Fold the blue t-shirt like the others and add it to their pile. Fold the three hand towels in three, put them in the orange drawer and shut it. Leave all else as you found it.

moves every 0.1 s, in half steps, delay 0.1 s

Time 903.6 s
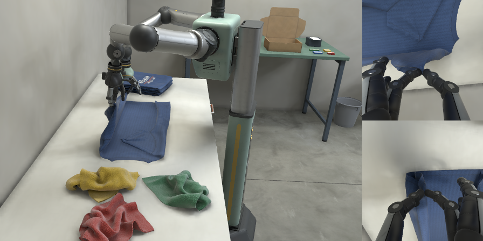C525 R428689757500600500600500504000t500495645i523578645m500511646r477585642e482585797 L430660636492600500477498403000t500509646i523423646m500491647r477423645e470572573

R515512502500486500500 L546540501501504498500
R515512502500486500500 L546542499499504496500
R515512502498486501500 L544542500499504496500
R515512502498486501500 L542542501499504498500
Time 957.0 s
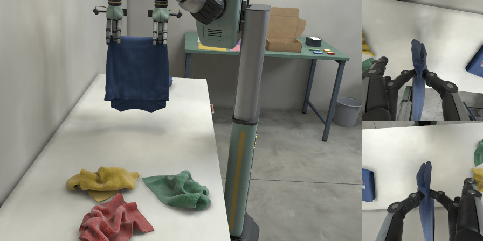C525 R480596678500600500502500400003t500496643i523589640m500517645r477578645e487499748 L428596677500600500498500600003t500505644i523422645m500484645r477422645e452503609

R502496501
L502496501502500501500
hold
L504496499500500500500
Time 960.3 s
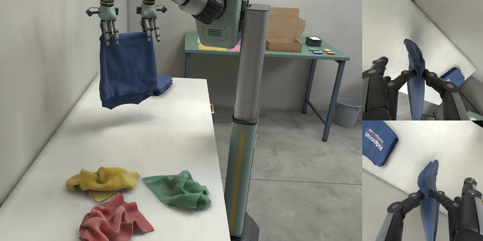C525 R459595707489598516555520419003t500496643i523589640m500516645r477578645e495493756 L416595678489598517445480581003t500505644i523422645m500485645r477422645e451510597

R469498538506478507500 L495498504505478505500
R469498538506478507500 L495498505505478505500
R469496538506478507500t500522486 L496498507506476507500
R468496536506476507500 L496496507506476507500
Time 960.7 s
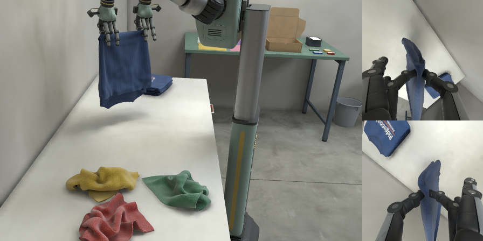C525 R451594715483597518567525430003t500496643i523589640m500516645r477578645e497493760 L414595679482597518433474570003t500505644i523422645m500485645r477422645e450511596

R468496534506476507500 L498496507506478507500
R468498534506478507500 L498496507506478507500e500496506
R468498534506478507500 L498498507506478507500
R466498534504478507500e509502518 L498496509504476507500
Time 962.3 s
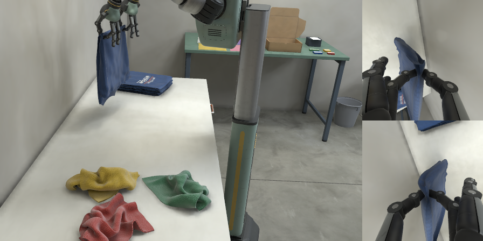C525 R426594735460591513587542474002t500496643i523589640m500516645r477578645e502496774 L411595686460591513413458526003t500505644i523422645m500485645r477422645e449509606

hold
hold
hold
hold
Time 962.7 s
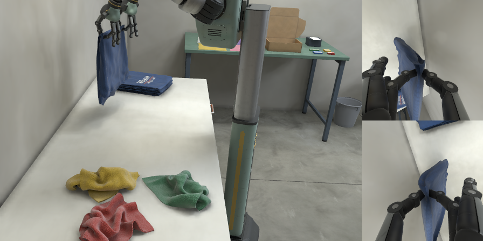C525 R425594736459591512587542475002t500496643i523589640m500516645r477578645e502496775 L411595686459590512413457525003t500505644i523422645m500485645r477422645e449509607

hold
hold
R504496499 L503496497
hold
hold
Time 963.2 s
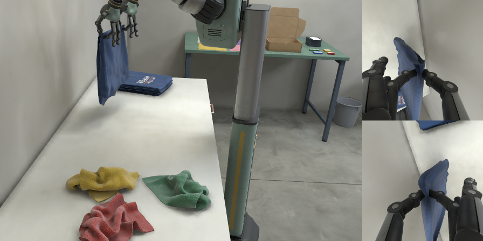C525 R425594735459591512587542475002t500496643i523589640m500516645r477578645e502496775 L411594686459591512413458525003t500505644i523422645m500485645r477422645e449509607

hold
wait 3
B500498500
B500493500
B500485500
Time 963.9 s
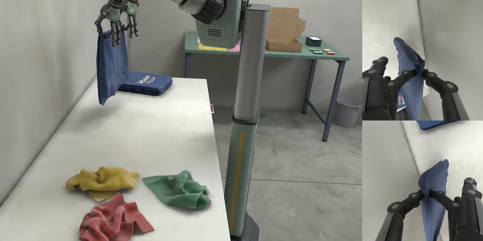C525 R425594735459591512587542475002t500496643i523589640m500516645r477578645e502496775 L411594686459591512413457525003t500505644i523422645m500485645r477422645e449509607

B500477500
B500469500
B500462501
B500456501
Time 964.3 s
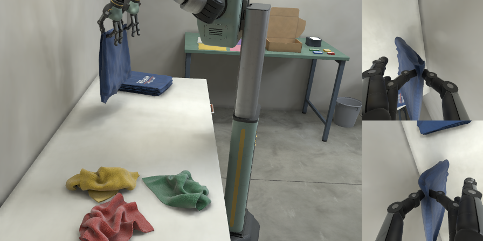C525 R428594743459591512587542475002t500496643i523589640m500516645r477578645e505496784 L414594694459591512413457524003t500505644i523422645m500485645r477422645e452509616

B500450501
B499445501
B499441501
B500437501
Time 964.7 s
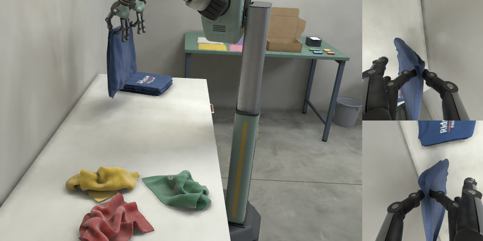C525 R433594764459591512587542476002t500496643i523589640m500516645r477578645e510496804 L420594714459591512413458524003t500505644i523422645m500485645r477422645e458509636

R505498503 B500434501
B500432501
B500432501
B500432501
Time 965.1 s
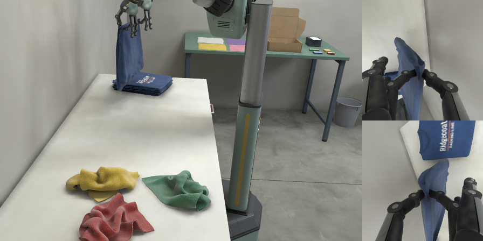C525 R442594795459591512587542476002t500496643i523589640m500516645r477578645e519496838 L428594745459591512413457524003t500505644i523422645m500485645r477422645e467509670

B499433501
L503498497 B499435501
B500438501
B500441500
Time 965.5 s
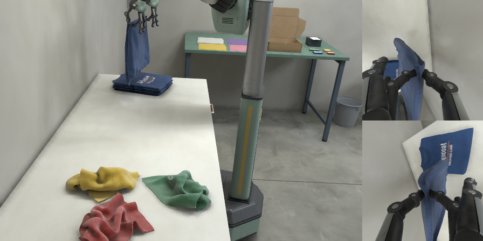C525 R449594819459591511587542476002t500496643i523589640m500516645r477578645e525496859 L435594770459591511413458524003t500505644i523422645m500485645r477422645e474509690

B500446500
B500450501
B500457501
B500465500
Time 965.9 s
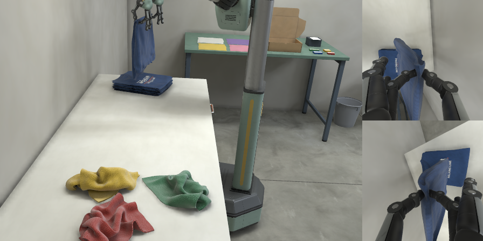C525 R455594842459591511587542476002t500496643i523589640m500516645r477578645e531496882 L441594793459591511413458524003t500505644i523422645m500485645r477422645e480509714

B500472500
B500478501
B499486501
B500494500
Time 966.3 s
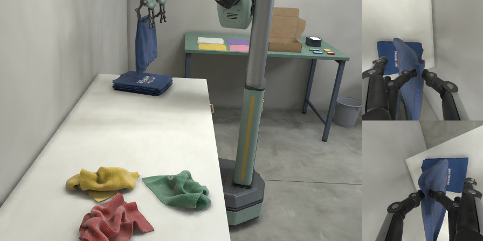C525 R458594854459591511587542476002t500496643i523589640m500516645r477578645e534496894 L445594805459591511413457523003t500505644i523422645m500485645r477422645e483509726

hold
hold
hold
hold
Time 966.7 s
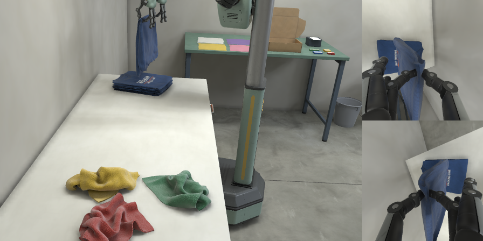C525 R458594855459591511587542476002t500496643i523589640m500516645r477578645e535496896 L445594806459591511413457523003t500505644i523422645m500485645r477422645e484509727

hold
hold
hold
hold
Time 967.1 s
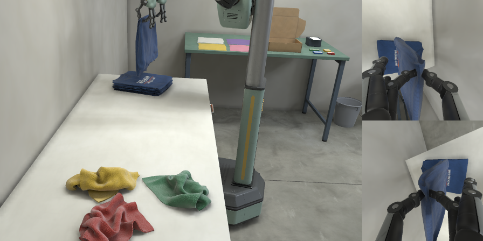C525 R458594856459591511587542476002t500496643i523589640m500516645r477578645e535496896 L445594806459591511413457523003t500505644i523422645m500485645r477422645e484509727

hold
hold
hold
hold
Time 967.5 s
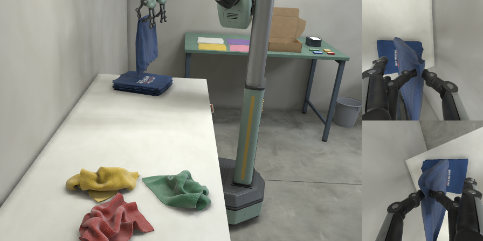C525 R458594855459591511587542476002t500496643i523589640m500516645r477578645e535496896 L445594806459591511413457523003t500505644i523422645m500485645r477422645e484509727

R499500502 L499498502
R493502504 L492500502
R487502506501500502500 L486502504
R481502505 L483502505501500502500
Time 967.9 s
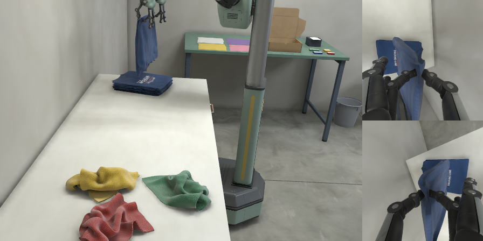C525 R457594856459591511587542476002t500496643i523589640m500516645r477578645e534497896 L444595807459591511413458523003t500505644i523422645m500485645r477422645e483509728

R477502506501498504500 L477502506501498504500
R473502509 L473502507
R468502511501500504500 L470502510501500504500
R466504511501500504500 L466504511502500506500
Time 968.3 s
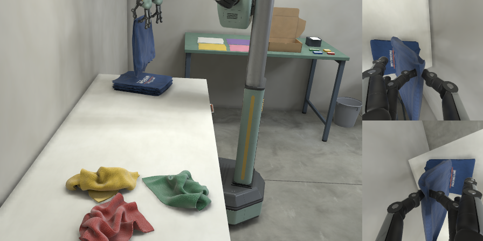C525 R451595858457590511587544477002t500496643i523589640m500516645r477578645e532498895 L438596808458590511413456523003t500505644i523422645m500485645r477422645e482511730

R460506515502500506500 L459506511502500506500
R456506514502500506500 L456506512502500506500
R454506514502500506500 L454504514502500506500
R454506514502500506500 L454506512502500506500
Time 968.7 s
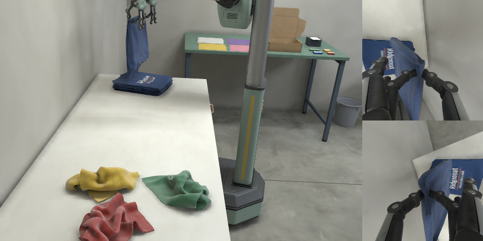C525 R440597861454588512585548477002t500496643i523589640m500516645r477578645e528503893 L427597812454588512415452523003t500505644i523422645m500485645r477422645e480514734

R457506516502500506500e477534498 L454506512502500506500
R456506514502500506500 L456504514502500506500e495510528
R455506516502500506500 L456504514502500506500
R454504514502498506500 L454504514502500506500
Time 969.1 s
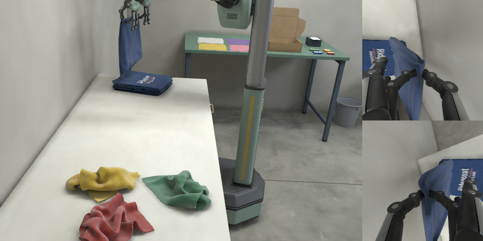C525 R430598864451586513583550478002t500496643i523589640m500516645r477578645e524507893 L417599815451586513417450522003t500505644i523422645m500485645r477422645e480516738

R456504514502498506500 L456506512502498506500
R456506514502500506500 L456504512502498506500
R458506513502500506500 L457504511502500506500
R462504512502500506500e478530489 L461504510502500506500
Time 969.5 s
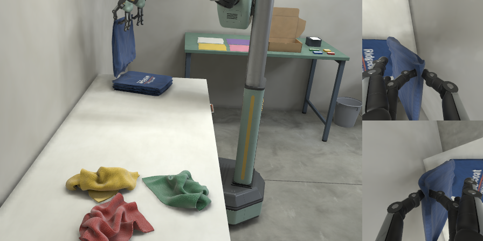C525 R420600867448585514582553479002t500496643i523589640m500516645r477578645e520512890 L407601818448585513418447521003t500505644i523422645m500485645r477422645e478519744

R468502511502500506500e480536495 L469504508502500506500
R473504509502500506500 L473502507
R479502508 L477500506501500504500
R481500507501500504500 L481500505
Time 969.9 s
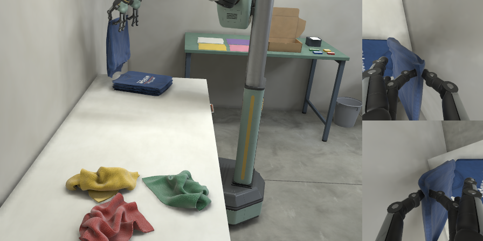C525 R412602870446583514580556479002t500496643i523589640m500516645r477578645e516518889 L398602821446583514420444521003t500505644i523422645m500485645r477422645e477522749

R487500506 L488502503501500504500
R490500503 L492500502
R496498501 L496498501
hold
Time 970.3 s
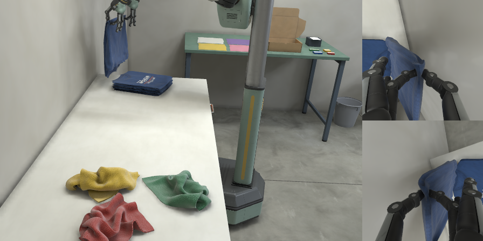C525 R409602871445582514579557479002t500496643i523589640m500516645r477578645e515519888 L396602821445582514421443521003t500505644i523422645m500485645r477422645e477524750

hold
hold
hold
hold
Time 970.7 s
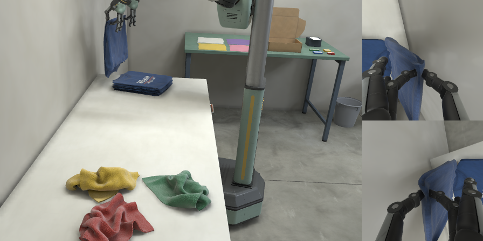C525 R409602871445582514579557479002t500496643i523589640m500516645r477578645e515519887 L396602821445582514421443521003t500505644i523422645m500485645r477422645e477524751

hold
hold
hold
hold
hold
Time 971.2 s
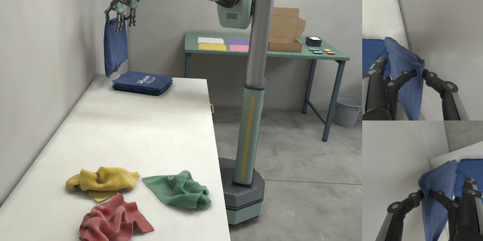C525 R409602871445582514579557479002t500496643i523589640m500516645r477578645e515519887 L396602821445582515421443521003t500505644i523422645m500485645r477422645e477524751

hold
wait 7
R504504501 L504504499
R505512503501500502500 L504510501
R505520505e493524506 L505520503
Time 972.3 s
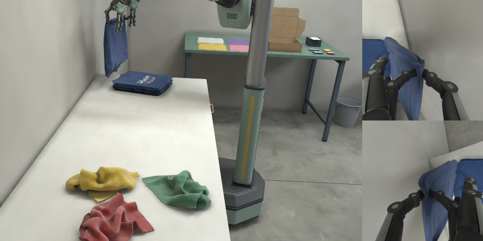C525 R409603871445582514579557479002t500496643i523589640m500516645r477578645e515520888 L396603821445582515421443521003t500505644i523422645m500485645r477422645e477524751

R508526506501500502500e493534514 L507526504501498502500
R512532505501500502500 L511532503501500504500
R516536504501500504500 L515536502
R520534499 L520536497501500502500
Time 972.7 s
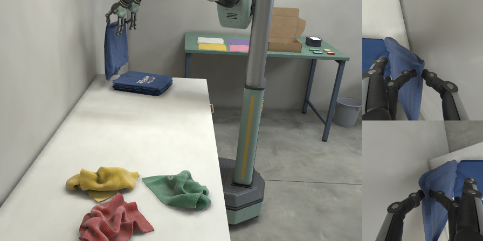C525 R410608872444581515579558479002t500496643i523589640m500516645r477578645e515524891 L397609823444581515421442521003t500505644i523422645m500485645r477422645e476527751

R526534495 L525534493501498502500
R531532492501500502500 L531532492
R537532490 L536530488501500502500
R539528492501500502500 L538530488
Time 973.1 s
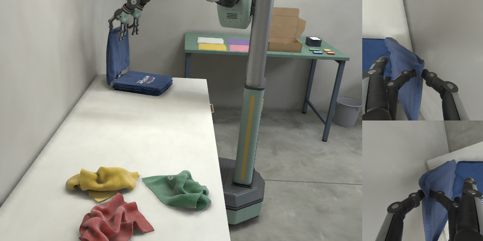C525 R414616871443580515578559479002t500496643i523589640m500516645r477578645e516527894 L401617822443581515422441520003t500505644i523422645m500485645r477422645e475530749

R539524490 L539526490501500502500e499508488
R539522490502500501500 L541522489e499504490
R541520489 L541518489502500501500e499502488
R543518489 L543516489e497508488
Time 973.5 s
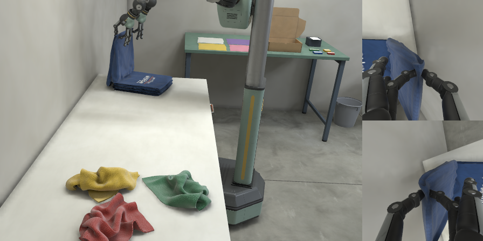C525 R422622869442580516577560480002t500496643i523589640m500516645r477578645e517529898 L409623820442580515423440520003t500505644i523422645m500485645r477422645e475531745

R544516488 L544516488501500502500e499506488
R544514488501500502500 L544516486
R544514488 L544514488
R544516488 L544516488
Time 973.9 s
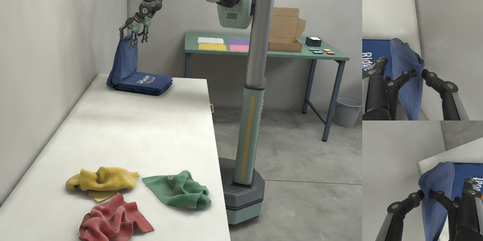C525 R431626867441579516577561480002t500496643i523589640m500516645r477578645e519529900 L418627817441579516423439520003t500505644i523422645m500485645r477422645e475531742

R543518489 L543518489
R541520489 L540520487501500502500
R539522490501500502500 L538522488
R539524490 L537524490
